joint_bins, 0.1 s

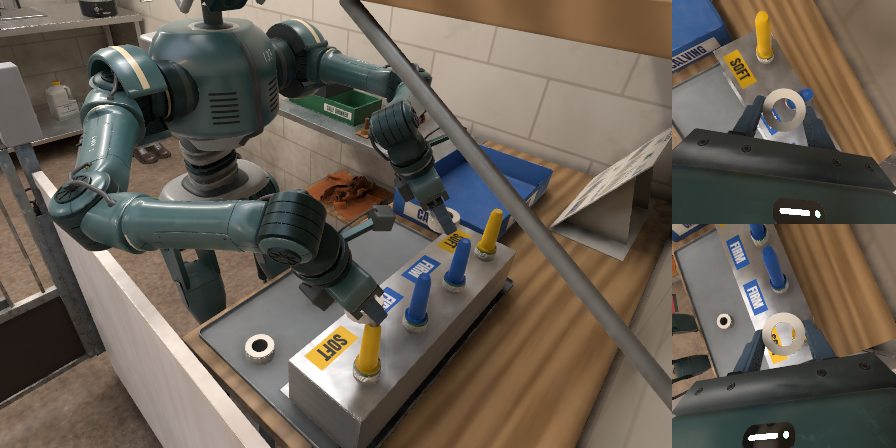R joints 79 37 -63 63 -80 85 -54, 605 -194 254, 11 54 -83, 98 -19 0, 53. L joints 89 7 -82 73 -125 108 105, 580 71 257, 37 40 -84, 73 -68 0, 54. Torso joints 471. Base. Camera 844 -551 690, -52 62 -58, 75 67 5

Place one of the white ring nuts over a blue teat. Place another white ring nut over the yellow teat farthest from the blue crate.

131 123 127 117 127 131 120 101 130 117 127 102 126 125 127 102 128 128 128 128
